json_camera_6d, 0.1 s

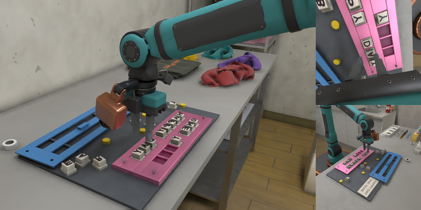R -40 74 738, -3 91 40, 84 24 -49, 30. Camera 437, 4 -92 -40
{"arm": {"position": [-0.040, 0.074, 0.738], "rotation": [0.543, -0.325, 0.774, 0.839, 0.239, -0.488], "gripper": 0.030}}

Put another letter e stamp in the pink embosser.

{"arm": {"position": [-0.116, 0.087, 0.705], "rotation": [0.600, -0.302, 0.741, 0.799, 0.269, -0.537], "gripper": 0.030}}
